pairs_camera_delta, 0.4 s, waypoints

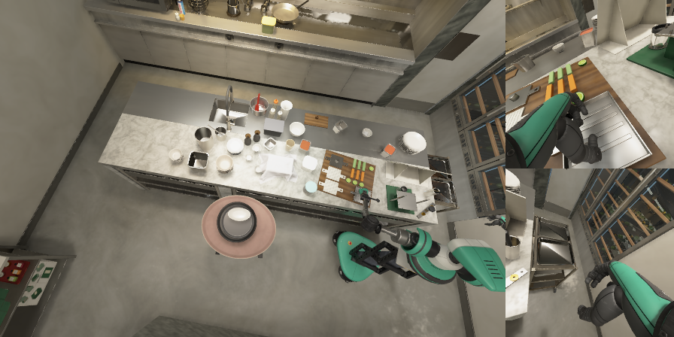R 1822 410 1627, -5 38 93, 76 -59 28, 43, tips 15 18 124, 24 76 125, 6 76 125, -10 41 66, -21 39 60. L 1041 253 1981, 22 45 87, -33 87 -37, 25, tips 16 -19 107, 16 -74 108, 6 -44 74, -10 -40 66, -21 -39 60. Base. Camera 1925, 5 -37 -93

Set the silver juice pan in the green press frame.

R: position x=+0 y=+0 z=+0 grip=+1 thumb thumb_x=+0 thumb_y=+0 thumb_z=+0 index index_x=+0 index_y=+0 index_z=+0 middle middle_x=+0 middle_y=+0 middle_z=+0 ring ring_x=+0 ring_y=+0 ring_z=+0 little little_x=+0 little_y=+0 little_z=+0 | L: position x=-2 y=+13 z=+34 rotation rx=-0.6 ry=+0.6 rz=+0.3 thumb thumb_x=+0 thumb_y=+0 thumb_z=+0 index index_x=+0 index_y=+0 index_z=+0 middle middle_x=+0 middle_y=+0 middle_z=-1 ring ring_x=+0 ring_y=+1 ring_z=+0 little little_x=+0 little_y=+0 little_z=-1 | base forward=+0 left=+0 turn_left=+0.0
